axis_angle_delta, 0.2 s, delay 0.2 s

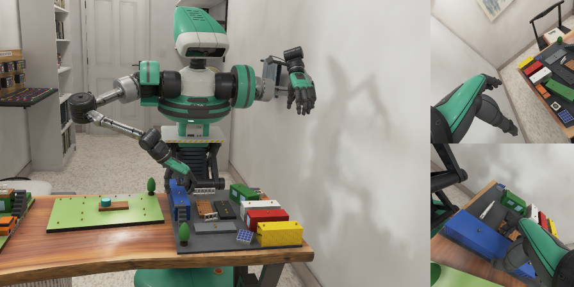R 398 -102 826, -1 0 -100, -2 100 0, 58, tips 15 10 124, 24 83 125, 6 84 126, -10 40 66, -21 39 60. L 360 328 1125, 0 -1 -100, -100 1 0, 96, tips 15 12 123, 21 -106 124, 4 -106 125, -13 -107 122, -28 -104 102. Base. Camera 1654 -231 1336, -95 19 -25, 19 98 5

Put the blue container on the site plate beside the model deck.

right position: 0.0 0.0 -1.0; rotation: 0.24 -0.97 -0.08 0.1; thumb: 0.0 0.0 0.0; index: 0.0 0.0 0.0; middle: 0.0 0.0 0.0; ring: 0.0 0.0 0.0; little: 0.0 0.0 0.0
left position: 0.0 0.0 0.0
base: 0.0 0.0 0.0
